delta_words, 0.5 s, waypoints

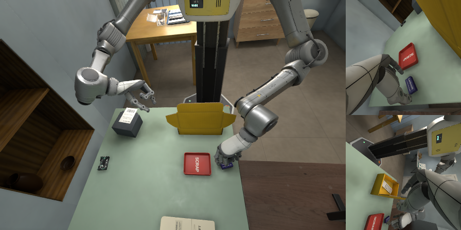R -161 463 415, 53 77 -35, 55 0 83, 15, tips 15 28 135, 17 72 136, 7 47 81, -11 43 71. L 140 668 245, 4 97 -24, 97 2 26, 43, tips 12 -10 134, 16 -92 135, 7 -47 80, -11 -43 71. Base. Camera 715, -11 79 60, 99 14 0

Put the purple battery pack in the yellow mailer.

R open 1t500499500i500500500m500500499r500500500 L right 1 down 31 near 4 tipaway 0 open 1t500500500i500500500m500500500r500500500 B500500500
